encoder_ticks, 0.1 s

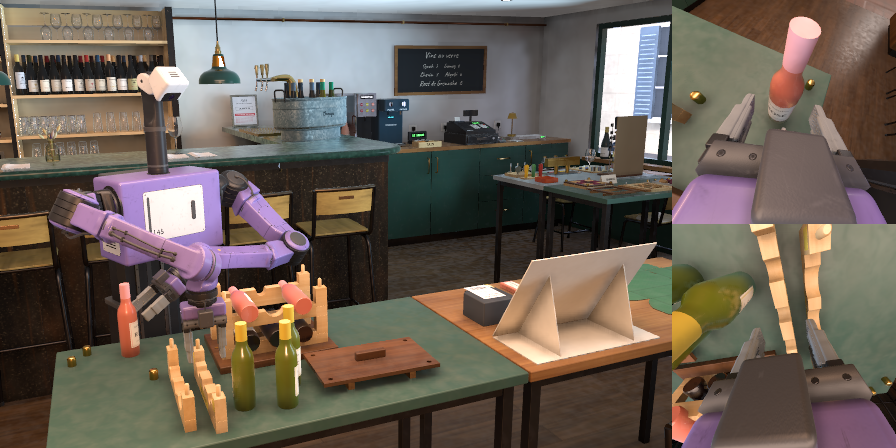R joints 106 31 55 71 89 83 -147, 612 -232 918, 1 0 -100, -42 -91 0, 61. L joints 51 20 92 121 -115 -49 13, 242 -191 917, -12 -83 -55, -99 14 0, 80. Torso joints 760. Base. Camera 1741 -942 1507, -69 69 -22, 71 70 -2
3252,2401,2670,2856,3056,2989,372,61,2625,2271,3096,3429,739,1493,2196,80,760,0,0,2048

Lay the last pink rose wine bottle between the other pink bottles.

3252,2401,2670,2856,3056,2989,372,61,2583,2197,3078,3338,691,1514,2177,80,760,0,0,2048
